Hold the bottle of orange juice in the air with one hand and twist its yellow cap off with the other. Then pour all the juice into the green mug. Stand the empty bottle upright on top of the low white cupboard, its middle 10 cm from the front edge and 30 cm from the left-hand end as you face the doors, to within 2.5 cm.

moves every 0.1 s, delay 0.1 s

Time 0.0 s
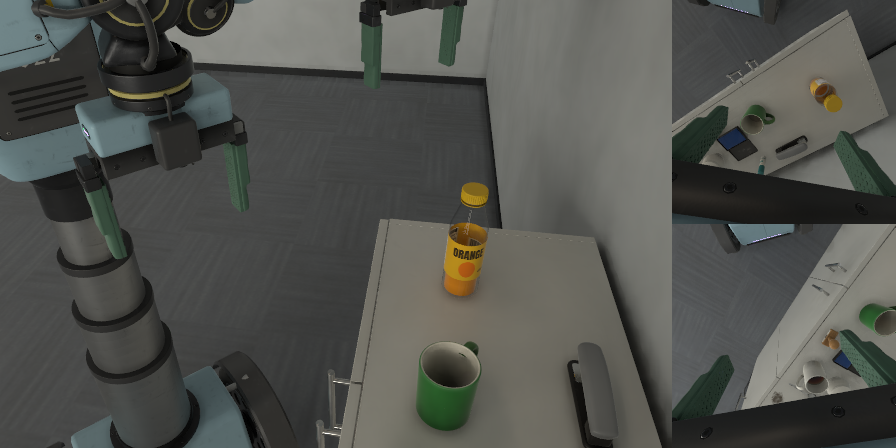C537 R464577353501600500581500558110e394533329 L524564413500600500581500558110e513512488

hold
L503505503499497503500
L508513508498493507500
L515520513496488512500
L519525517495483516500
L519526518494480517500
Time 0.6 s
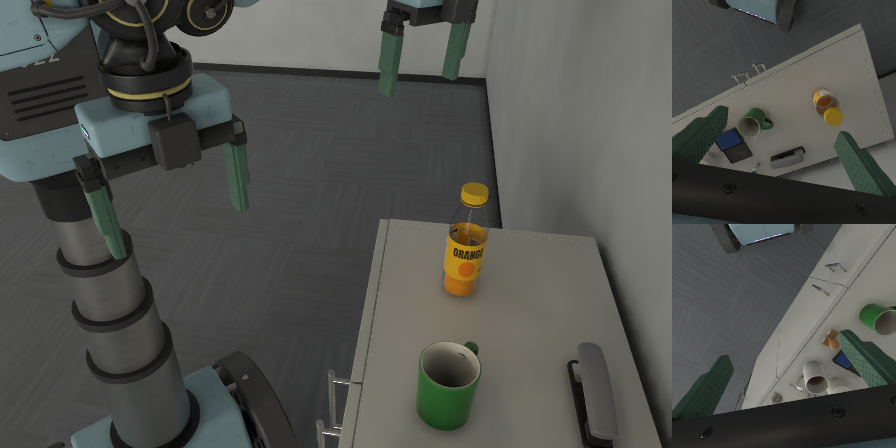C537 R464577353501600500581500558110e394533329 L529571418487599495572513568110e515519492

L518524518494480517500
L516521517495480518500
L515518515495480518500
L514516514495480517500
L512515514496480517500
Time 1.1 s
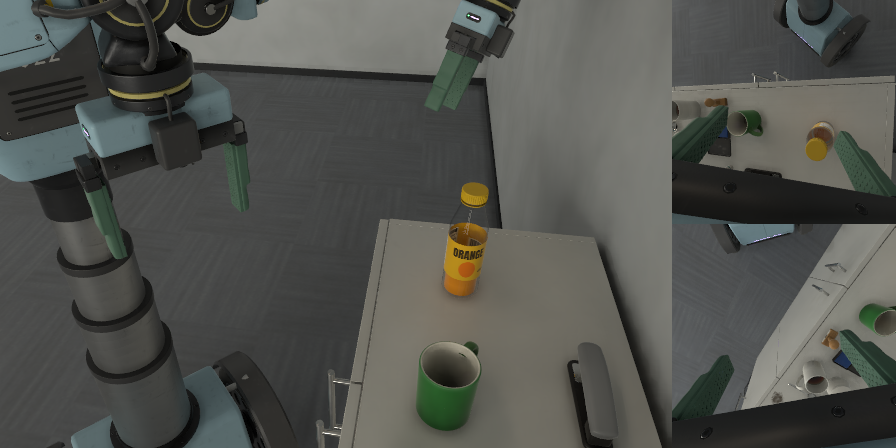C537 R464577353501600500581500558110e394533329 L538583427461588474532540586110e518542502

L511514513496479517500e494556506
L511513512495479517500e491549505
L509512512495479517500
L508512511496479517500
L508512510496479517500
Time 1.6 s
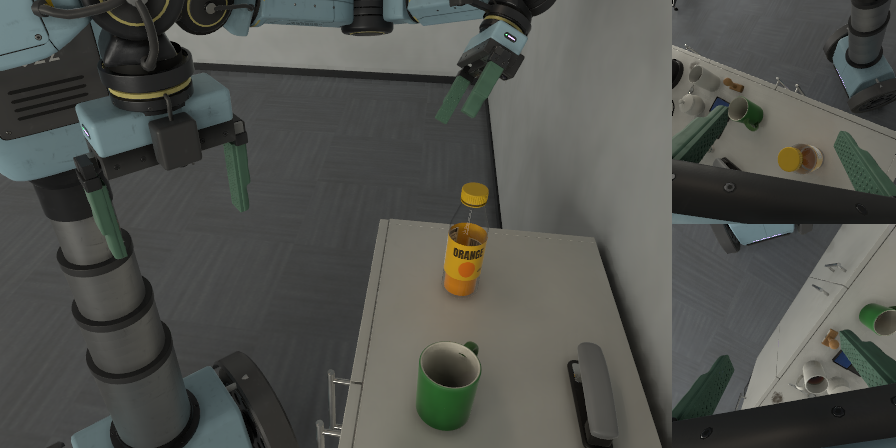C537 R464577353501600500581500558110e394532329 L543590434450570448482550585110e514570506

L507512509495479517500
L507513508495479517500
L506514507496479516500
L506515507496479516500
L505517507495479516500
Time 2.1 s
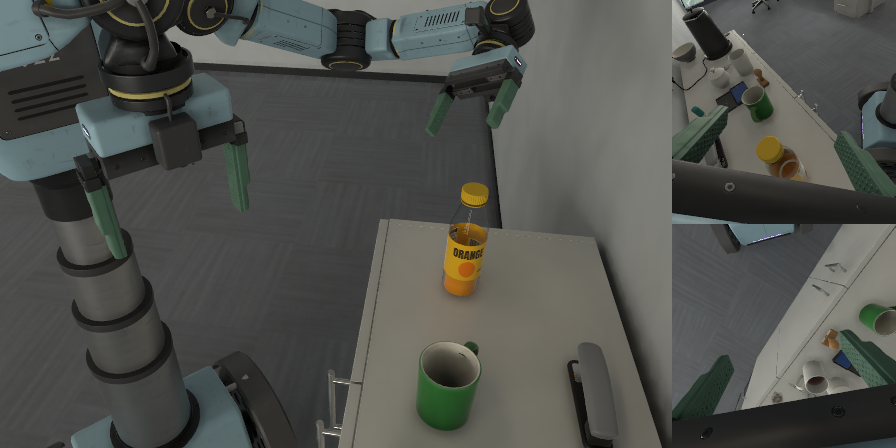C537 R464577353501600500581500558110e394533329 L547598439458549424436543563110e504586509

L505520506495478516500
L505523505495478516500
L506526505495478515500
L506530504495478515500
L506534504494478515500e468523502
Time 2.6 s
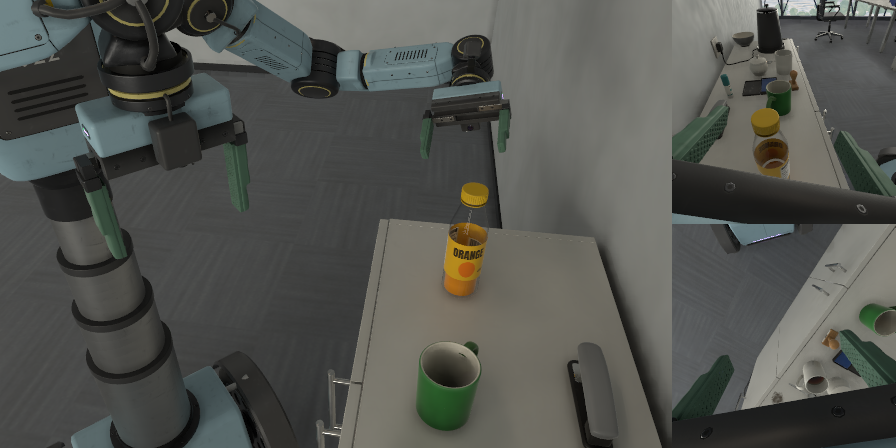C537 R464577353501600500581500558110e394533329 L550611442482531407406523526110e490601512

L506537504494478515500
L506536503495480513500
L505532502496484510500
L503521501497490506500
L501509500
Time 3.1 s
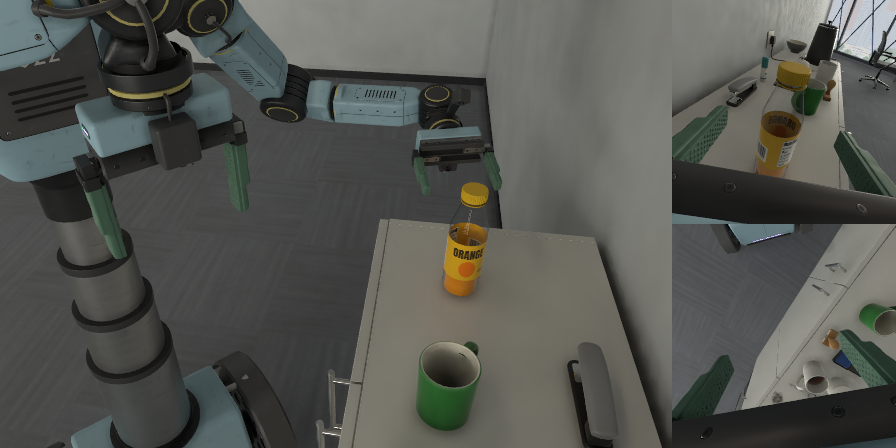C537 R464577353501600500581500558110e394533329 L552629444510521403400501490110e474612510

hold
hold
L500506494500500500494
L500513487
L501520479
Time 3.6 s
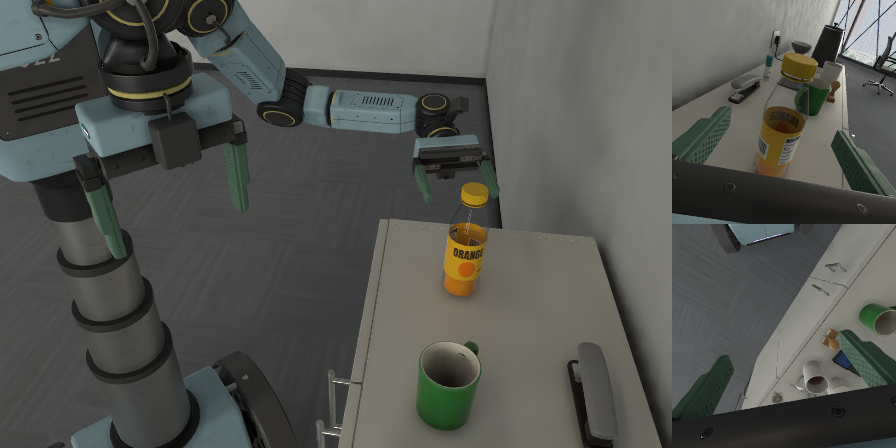C537 R464577353501600500581500558110e394533329 L552632442511520403401500488104e473614509

L502524474
L501525473
L501522474
L501516475
L502510476
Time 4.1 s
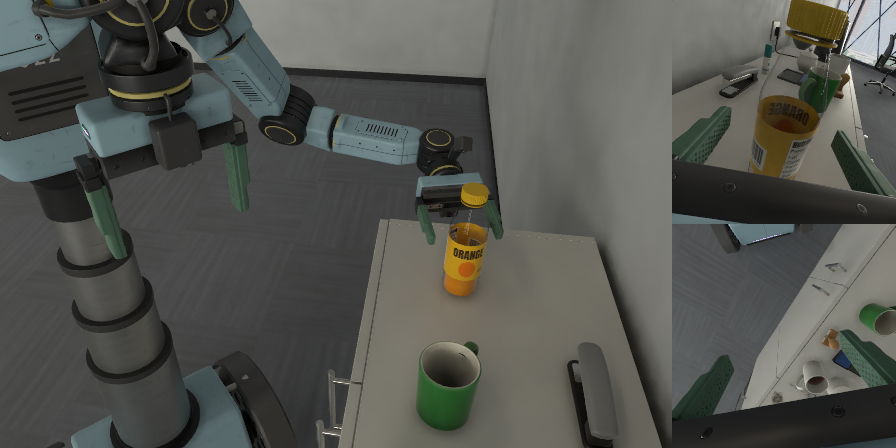C537 R464577353501600500581500558110e394533329 L553644428511520403401500489104e475619499

L502506481
L501503486
L501501493
hold
hold
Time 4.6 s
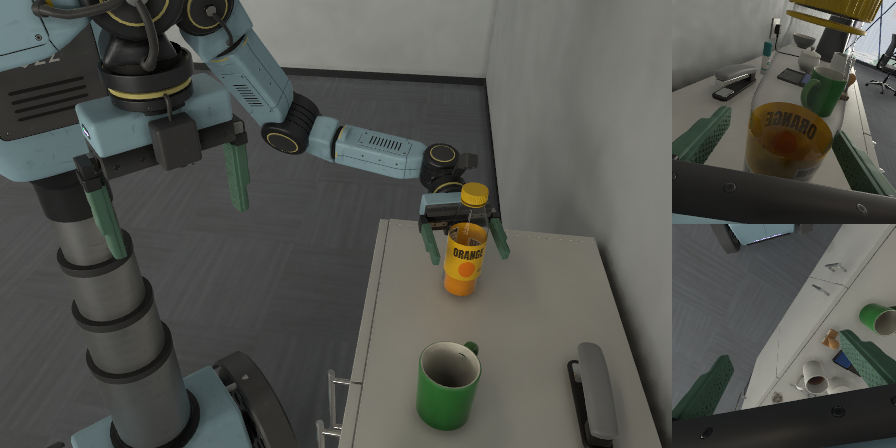C537 R464577353501600500581500558110e394533329 L554646421511521403401500489104e477621494

L500499500500500500460
L500499500500500500460
L500500501500500500460
L500500501500500500460
L500500500500500500460
L500500500500500500460
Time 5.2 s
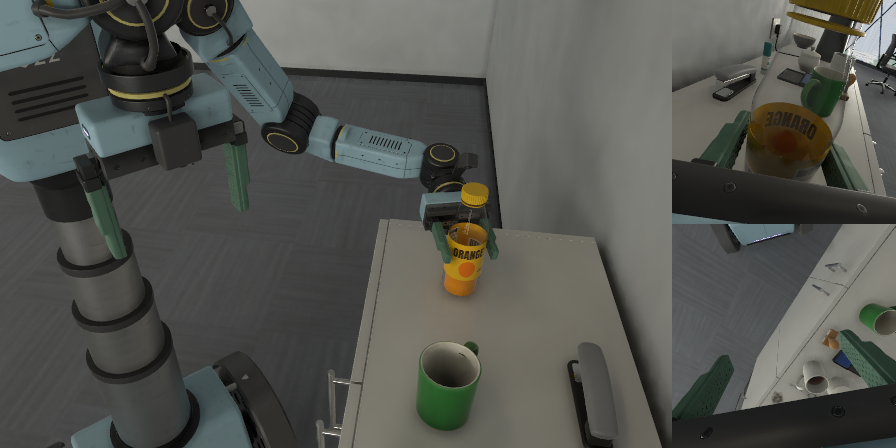C537 R464577353501600500581500558110e394533329 L554646421511521403401500489061e477621494

L500499500500500500490
L500495500500500500490
L500488500500500500490
L499481500
L499478500
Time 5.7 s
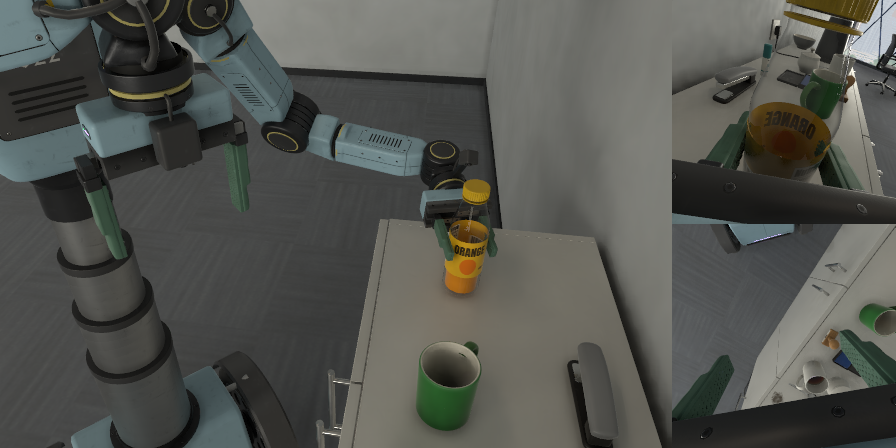C537 R464577353501600500581500558110e394533329 L554644421511521403401500488061e477620495

L500480500
L500484500
L500491500
hold
hold
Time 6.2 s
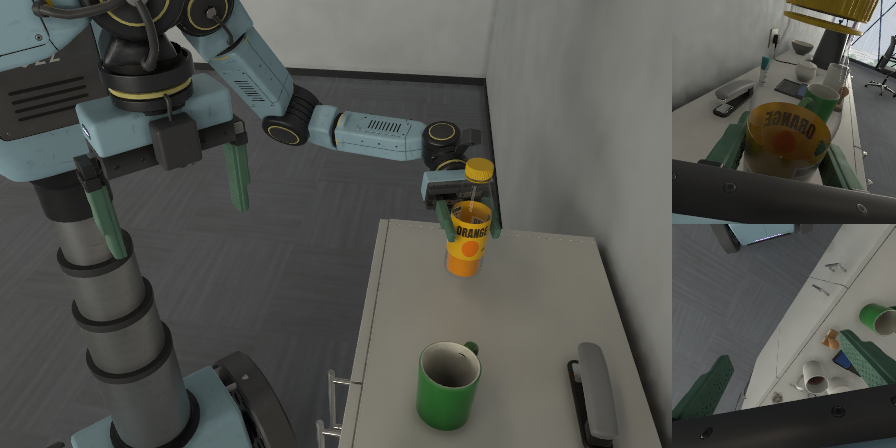C537 R464577353501600500581500558110e394533329 L554635421511521403401500488060e477619498

R503502504500505500460 L490496493500499500500
R507504509500511500460 L479493486500498500500
R510506514500517500460 L468489479500497500500
R512507517500521500472 L461486474500497500500
R513508518500523501500 L458485472499497500500
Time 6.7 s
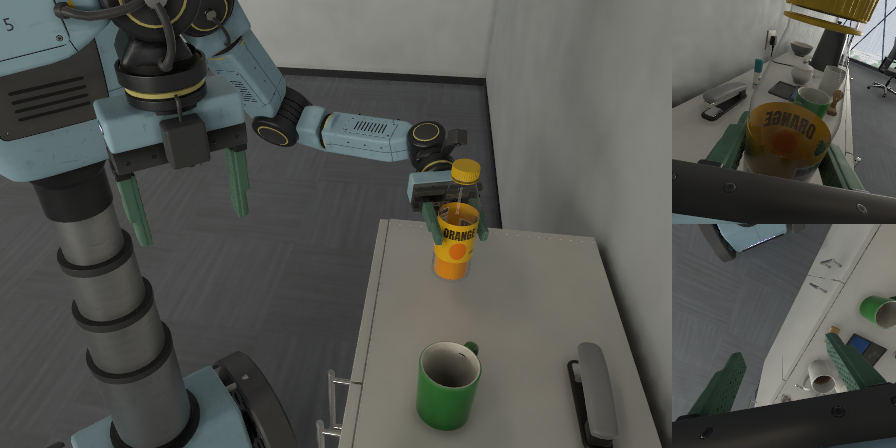C537 R467579356500600500589500545075e397533331 L546632415514521403401500486060e471620500

R513508518500523500500 L457486472499496501500
R513508519500523500500 L457488471500496501500
R513508518500522500500 L457490471500497500500
R514508519500522500500e514498515 L457492471499497500500
R514508519500523500500 L457493471499497500500
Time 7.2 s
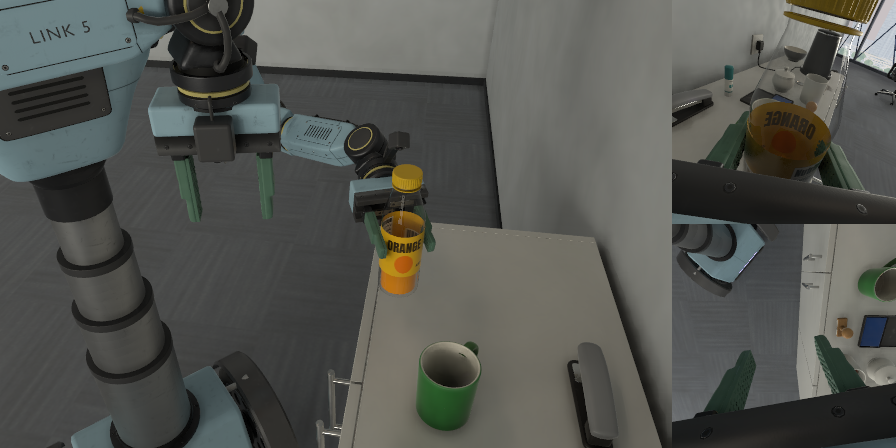C537 R474583366499600500600500504062e405534338 L523626399521521405402500478060e457622502

R513507518500523499500 L457495471500497500500
R513508518500523499500 L456497471500498500500
R514508518500522500500 L457498470500498500500
R514508518500522500500 L459499472500497500500
R511506515499518500500 L465499476
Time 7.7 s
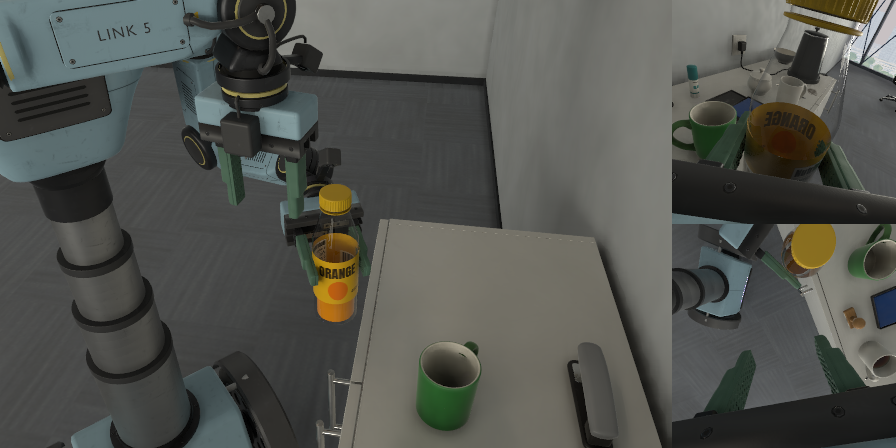C537 R482587376500600500592500462062e413535347 L499623383526521406404500473060e436628489

R507504510499513500500 L474499483500499500500
R505502506500507500500 L486500491
hold
L500501500500500500500
R499500500500500499500
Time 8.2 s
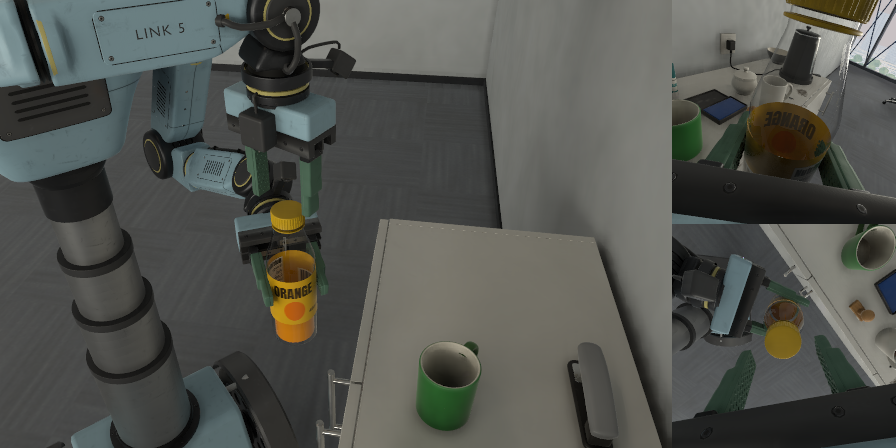C537 R486589382499600500582501443062e417536352 L487623375529521406404500471061e423627481

L500500500
hold
R501501500
R501504500
R500508500
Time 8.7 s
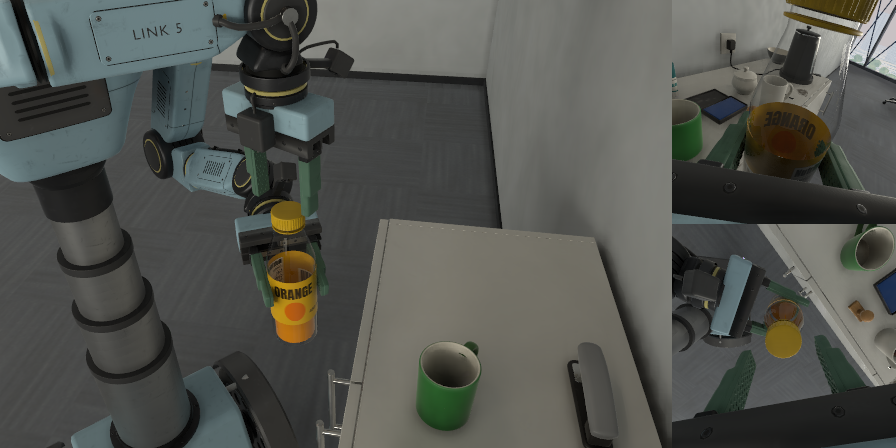C537 R485589381500600500582500443062e416535352 L487623375529521406404500471061e423627481

R500511500
R500513500
R501512501
R500510501
hold
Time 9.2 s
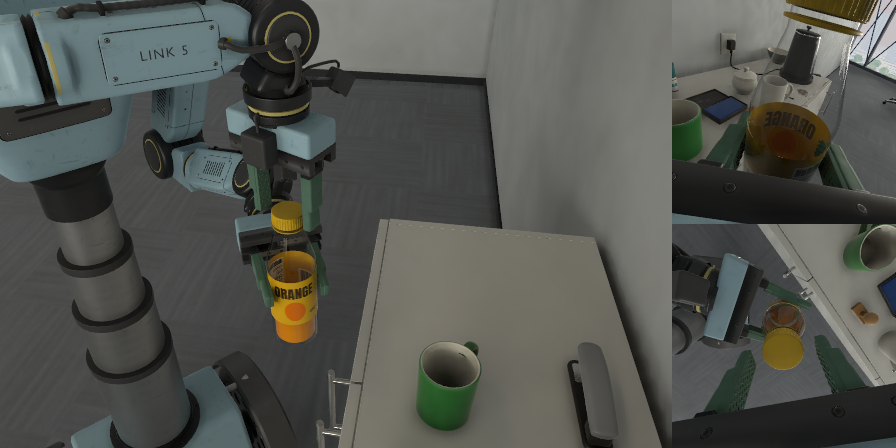C537 R486595382500600500582500443062e417539351 L487623375529521406404500471060e423627481

hold
hold
hold
R500500500500500500460
R500500500500500500460
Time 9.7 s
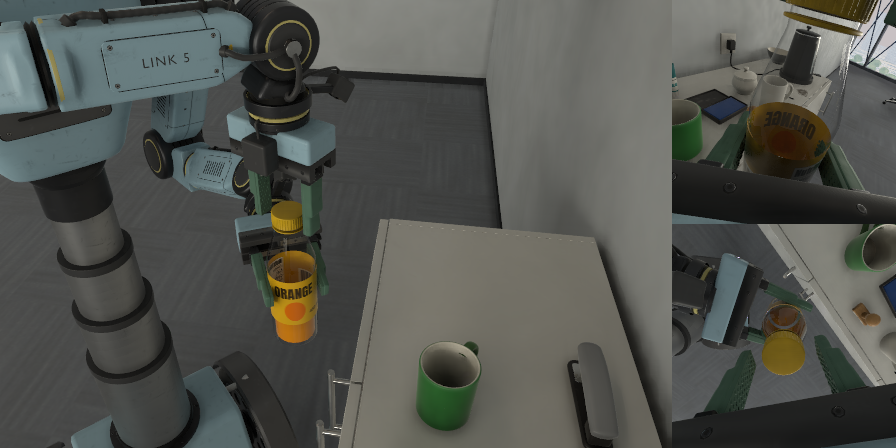C537 R486596382500600500582500443062e417539351 L487623375529521406404500471060e423627481

R500500500500500500460
R500500500500500500460
R500500500500500500490
R500500500500500500490
R500500500500493500490e500496501
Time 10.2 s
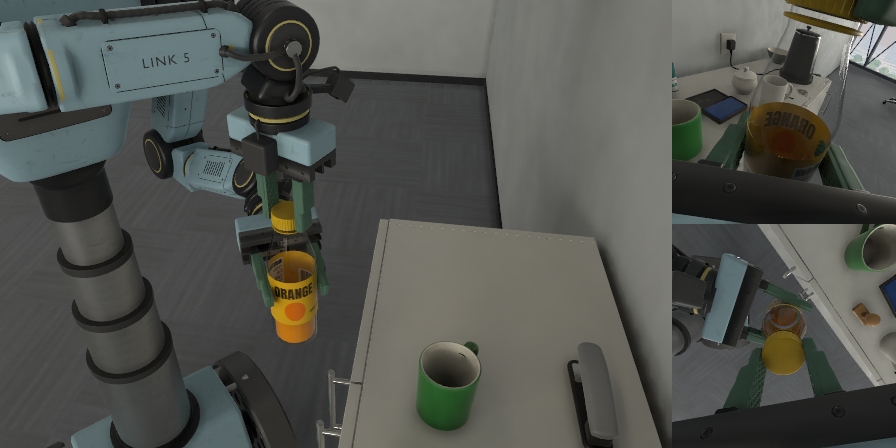C537 R486596382500600500582500443038e417539351 L487623375529521406404500471060e423627481

R500500500500480500500
R500500500500463500500
R500500500500450500500
R500500500500445500500 L499499500500504501500
R500500500500444500500e501503500
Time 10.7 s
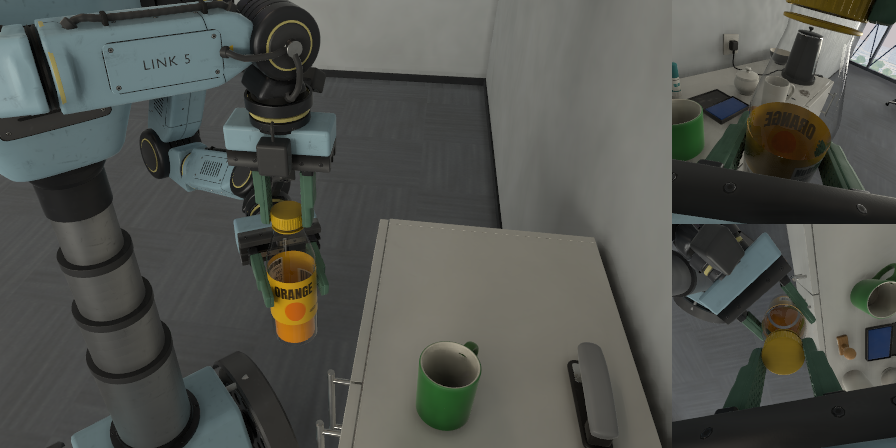C537 R486596382500600500600500497038e417540351 L487623375529520407405500470061e421627480

R500500500500444500500
R499500500500445500500
R499500500500445500500e499501499 L501500500500500501500
R499500500500445500500 L501500500
R499500500500445500500
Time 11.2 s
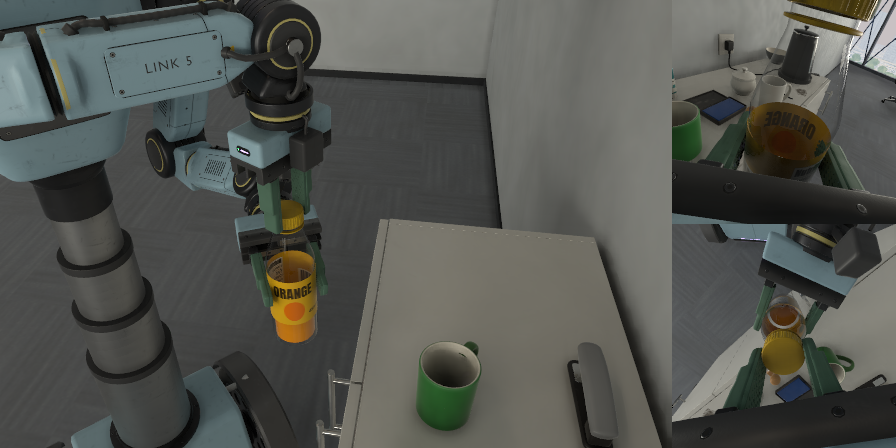C537 R486596382500600500553500585038e417542351 L487623375528520406404501472060e424627481

R499500499501445500500
R499500499501445500500e500501499
R500500499500445500500
R499500500500444500500
R499500499500445500500
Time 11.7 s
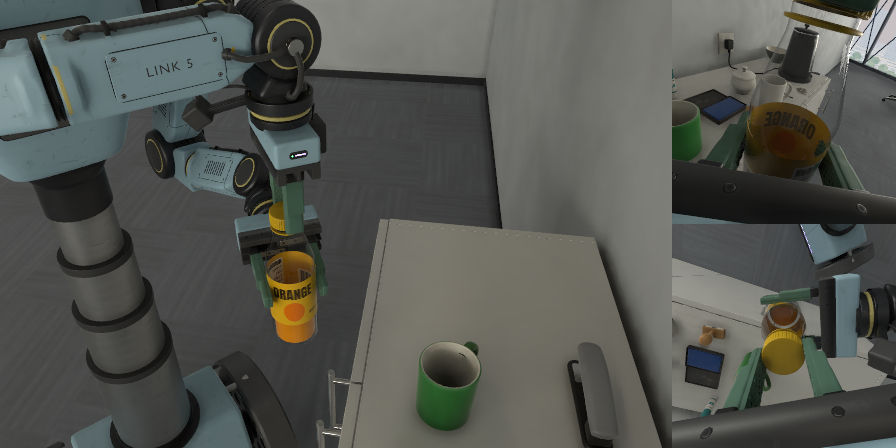C537 R486596382500600500453500588038e418543351 L487623375528521406404501472060e423627481

R499500499500445500500e499500499
R499500499500445500500
R500499499500445500500
R500500498500445500500
R500499498500445500500e499501499
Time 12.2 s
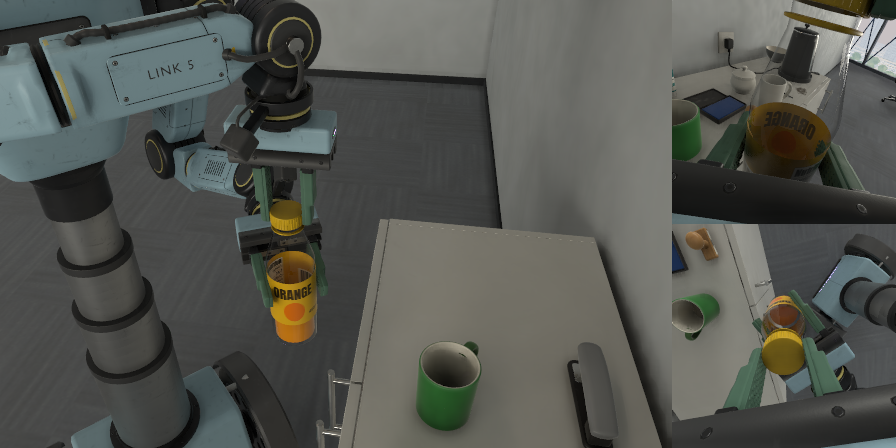C537 R486596382500600500400500504038e418545351 L487623375528522406404500472060e423628481

R500498498500445500500
R500498499500445500500
R500497499500445500500e498499499
R500497499500445499500
R500496499501445500500
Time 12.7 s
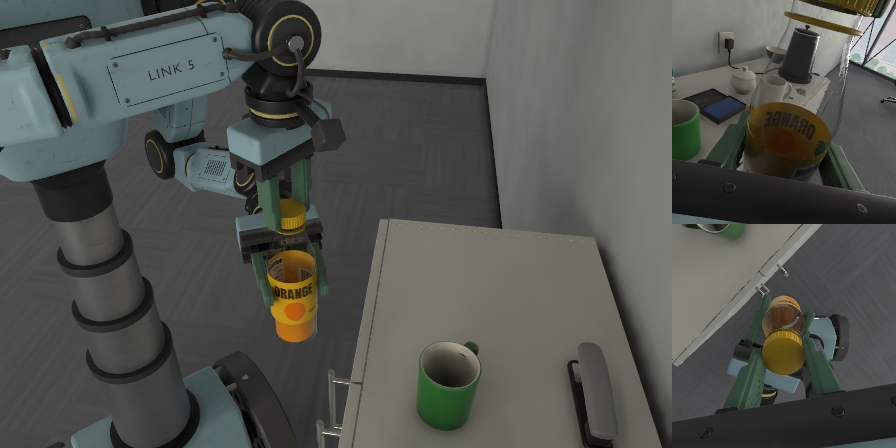C537 R486595382500600500445500416038e418546351 L487623375528521406404500472060e423627481

R500497499500457500500e500499500
R500499500500479500500
R500500500
L500500500500499500500
hold
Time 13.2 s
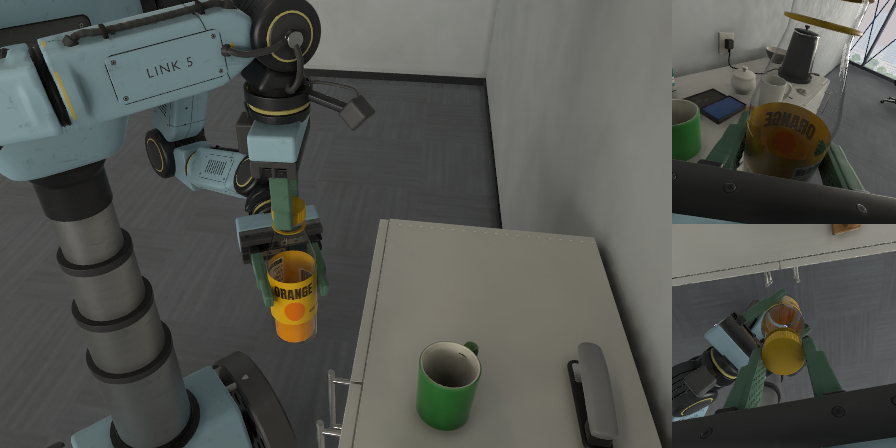C537 R486594382500600500492500400038e418546351 L487623375528521406404500472060e424627481

hold
R500494500
R500487500
R500479500
R502477499500500499500 L501500501500499500500
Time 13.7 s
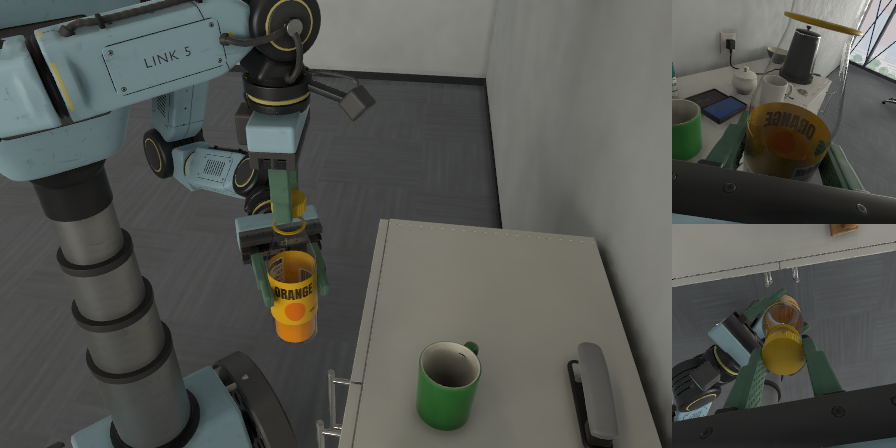C537 R486590382500600500492500400038e418544351 L487623375528521406404500471060e423627481

R510483492499502494500 L510499507500497500500
R519493484498503489500e496494495 L521498515500495500500
R524504480498504486500e494499491 L532497522500493500500
R526511479497504485500 L541496527500490500500
R523517481497504486500 L545496528500489499500
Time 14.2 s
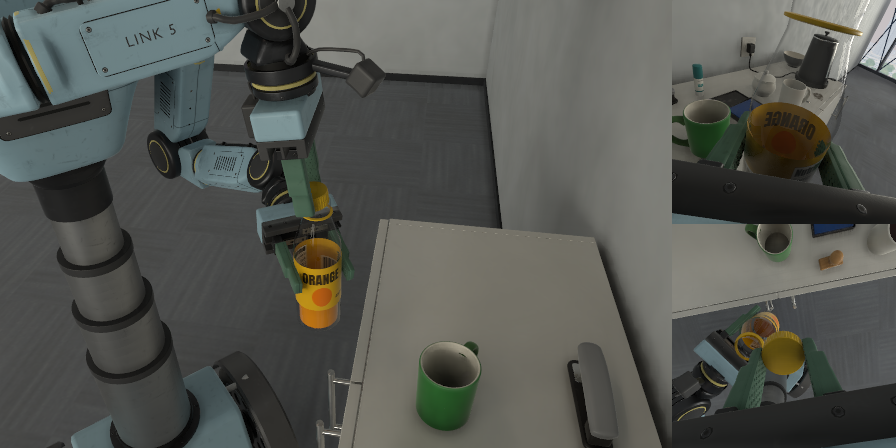C537 R494586375516599497487499401038e416541350 L498623383537521409407500462060e425628482

R520522483498504488500 L546497526501489499500
R518526486499503490500 L549499520502489498500
R515527488498502491500 L551502514503489496500
R513528489498502492500 L552505505504490494500e527508482
R512529490499502493500 L552507497505490493500e529508477
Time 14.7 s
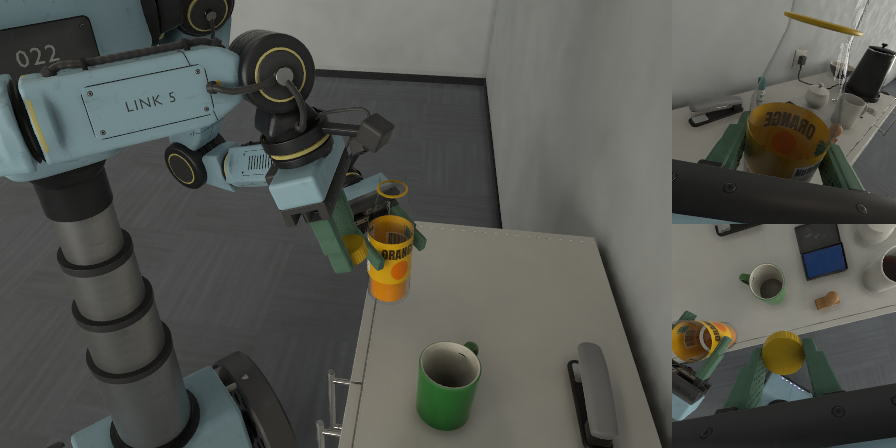C537 R504599367535593492481498402038e414549346 L525622394555521419417506445060e434630479

R512529490499502493500 L551509491506491492500e529506470
R511529490499502493500 L548511485507492492500e528504467
R511529490499502493500 L548512482508492491500
R512529490499502493500 L546512481509493489500
R512529490498502493500 L538511484510494488500
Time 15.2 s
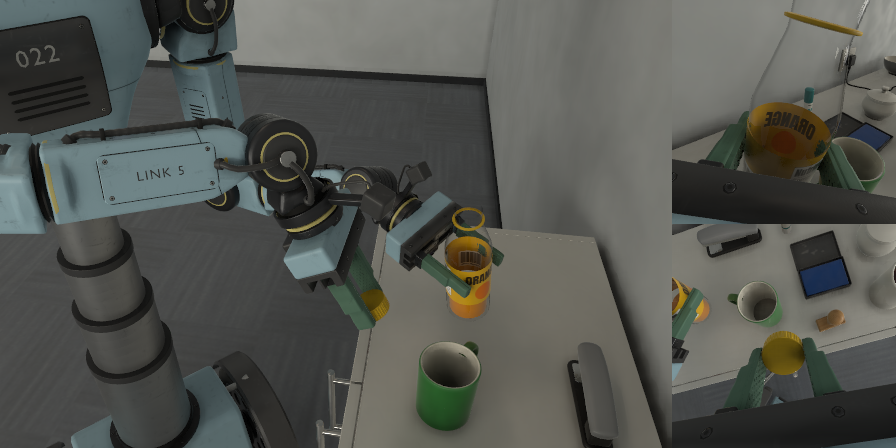C537 R511615361547588489477499403038e414559345 L552628387570521431428525435060e450633464

R511529491498502493500 L529509489512496488500
R509523493499501494500 L517508495513498488500
R506517495499501495500 L509507499513499487500
R503509497 L504507501512499487500
L503507502512499488500
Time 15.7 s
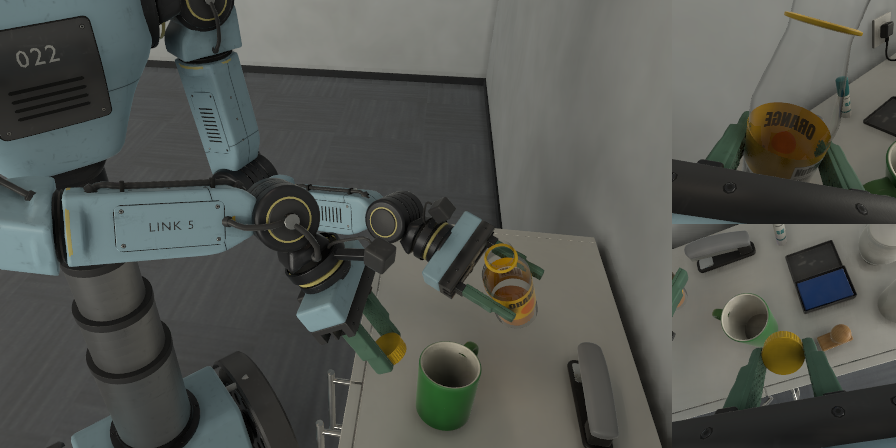C537 R516627357555582485475500403038e414568348 L564633383577517439441555441060e459632456

L502509503512500488500
L502510502513500488500
L502511502513500487500
L501511501512500488500
L501510502510500490500
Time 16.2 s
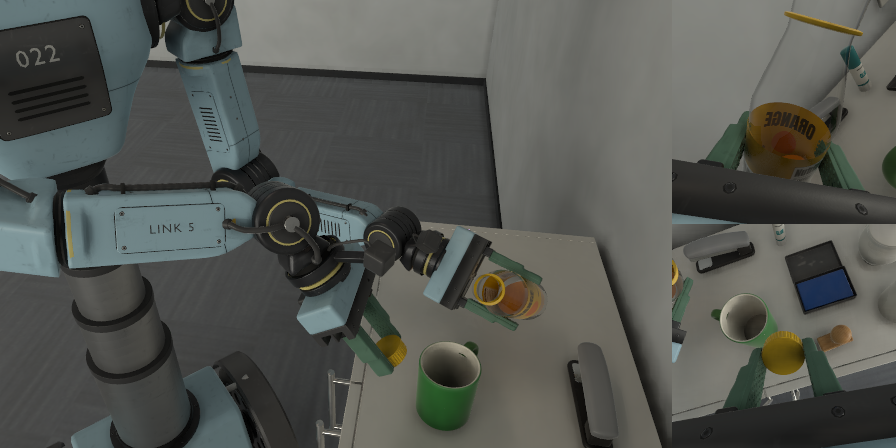C537 R516628357555582485475500403038e414569348 L565638385581513443457579457060e459632458

L501507502507500493500
L501504501504500496500
hold
hold
hold
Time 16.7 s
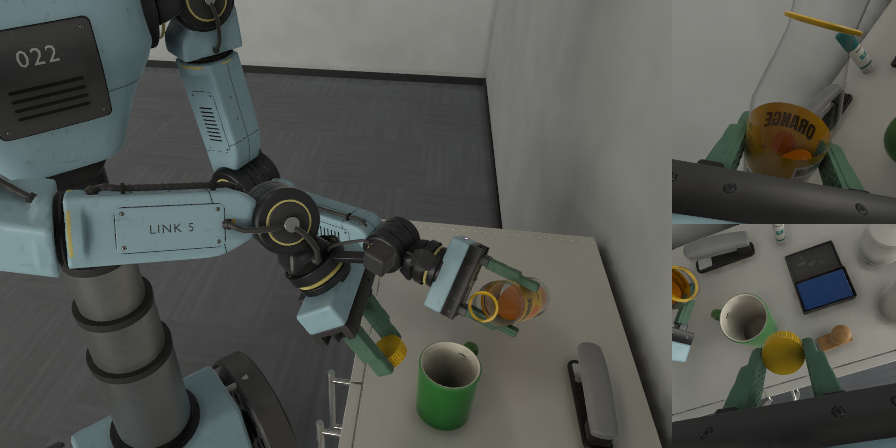C537 R516627357555582485475500403038e414569348 L565641385582511443464586465060e459632458

L498502500504499496500
L496504499509499491500
L496504499511500489500
L499502500511500489500
L500500501510500490500
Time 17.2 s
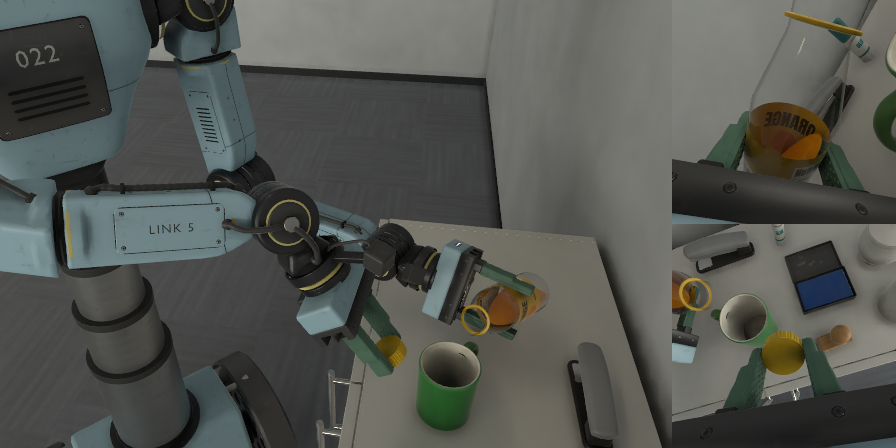C537 R516627357555582485475500403038e414569348 L564642385583507445476594476060e457632457

L500496500509500491500
L500495500509500492500
L500494500507499493500
L499494499506499494500
L499495499505500494500
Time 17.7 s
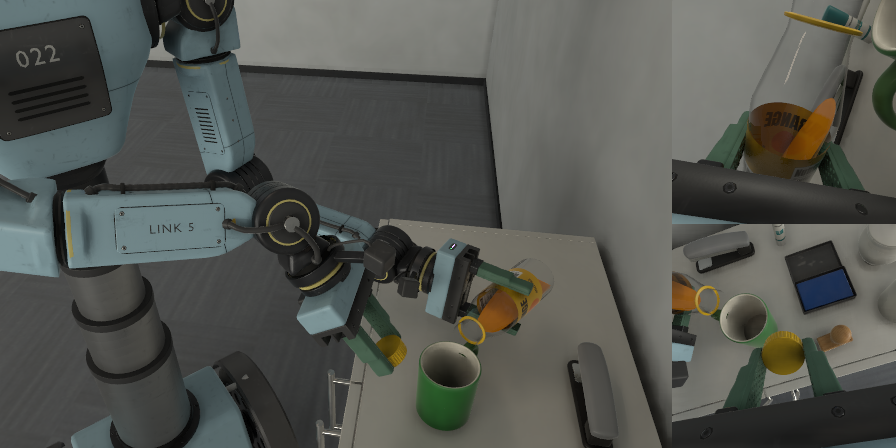C537 R516627357555582485475500403038e414569348 L564640385584503446491599492060e456632456

L500496500504500495500
L500496500504500496500
L499495499503500497500
L499496499503500497500
L499497499504500496500
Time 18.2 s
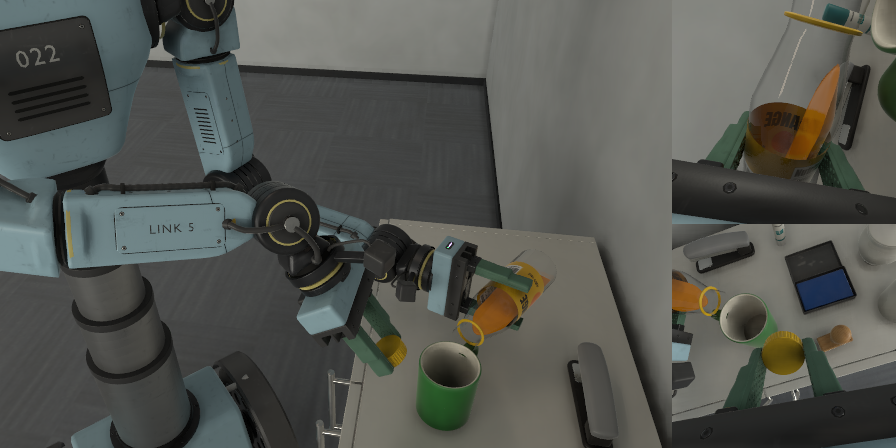C537 R516627357555582485475500403038e414569348 L564638385584500446499600499060e456632455

L499496499504500496500
L499495500504500497500
L499495500503500497500
L499495499503500496500
L499495499504500496500
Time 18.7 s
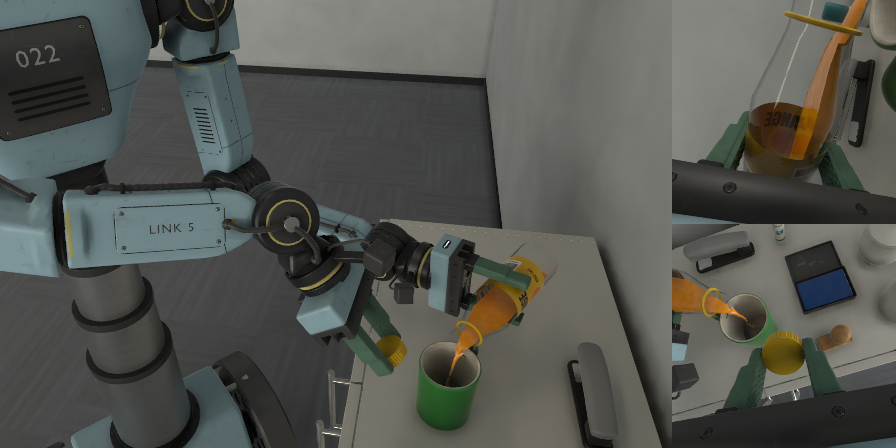C537 R516627357555582485475500403038e414569348 L563636384584498446506600506060e455632455

L499496499504500496500
L499496499503500497500
L499496499503500497500
L499495499503500496500
L498496499504500496500
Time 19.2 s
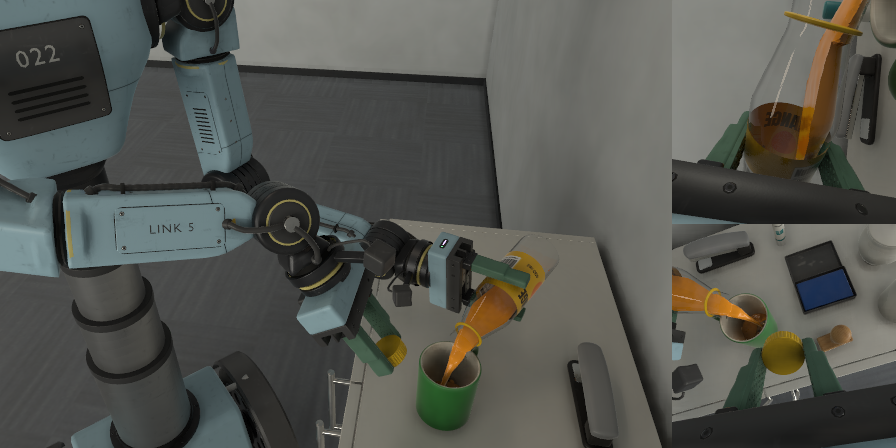C537 R516627357555582485475500403038e414569348 L563633384584496445513598513060e455632455

L498496498504500497500
L498496498503500497500
L498495498503500496500
L498495498503500496500
L498495498503500497500
